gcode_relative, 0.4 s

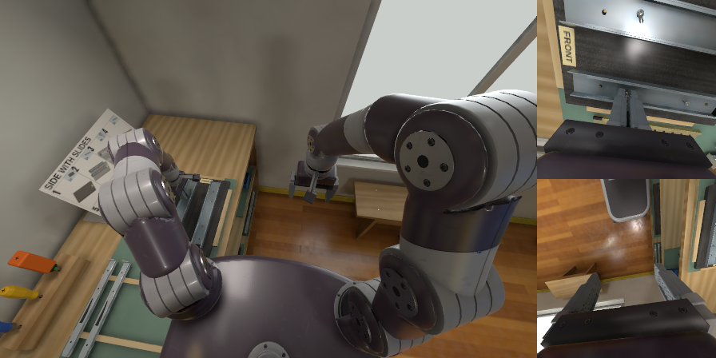R 345 -60 332, 0 0 -100, 0 100 0, 94. L 416 436 71, 1 0 -100, -100 0 -1, 8. Base. Camera 13 12 888, 55 8 -83, 15 -99 0

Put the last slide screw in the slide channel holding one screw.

T2 G91 G1 X0.0 Y0.0 Z-3.9 A0.0 B0.0 C0.0 S6.2
